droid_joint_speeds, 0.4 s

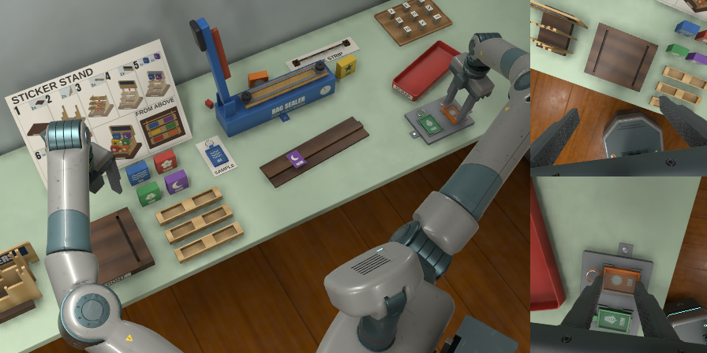R joints 28 112 -74 73 -47 55 68, 230 -878 44, 10 3 -99, -88 47 -8, 50. L joints 111 8 -91 57 -73 102 -130, 707 33 316, 0 0 -100, 0 -100 0, 128. Torso joints 627. Base. Camera -68 513 1692, 31 -46 -83, -83 -55 -1

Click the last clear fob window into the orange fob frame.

[-0.05, 0.02, -0.01, 0.06, -0.04, -0.09, 0.04, 0.63, 0.00, 0.00, 0.00, 0.00, 0.00, 0.00, 0.00, 0.00, 0.000, 0.000, 0.000, 0.000]
